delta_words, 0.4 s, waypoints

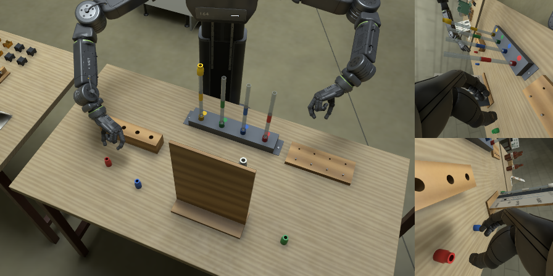R -348 1180 799, -13 85 -51, 97 0 -25, 41, tips 13 13 104, 20 66 105, 6 66 105, -8 34 56, -18 32 50. L 387 1054 835, -7 84 -54, 99 0 -13, 28, tips 13 -19 105, 20 -60 105, 5 -60 106, -8 -34 56, -18 -33 50. Base. Camera 1287, 0 82 57, 100 0 0

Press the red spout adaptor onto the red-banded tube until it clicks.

R left 30 down 52 near 15 tipnear 1 cw 8 open 1t500499500i500500500m500500500r500500499l500500500 L right 0 close 1t500500500i500500500r500500500l500501499 B500500500
